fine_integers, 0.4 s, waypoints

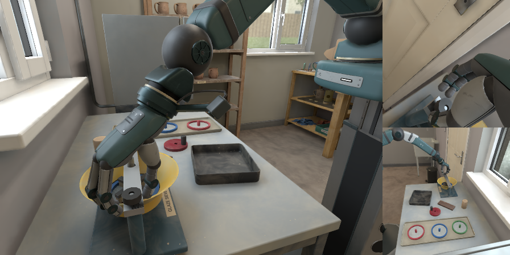R 662 433 983, 2 -3 -100, 80 61 0, 34, tips 15 22 124, 24 71 125, 6 71 125. Camera 563 688 1198, 2 -93 -36, -100 -2 -1
66197,43257,98302,13806,27878,-237,3435,1500,2185,12405,2360,7120,12506,642,7121,12546

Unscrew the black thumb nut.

67580,39954,98310,15270,27471,6,3369,1498,2295,12434,2363,7106,12508,646,7113,12550
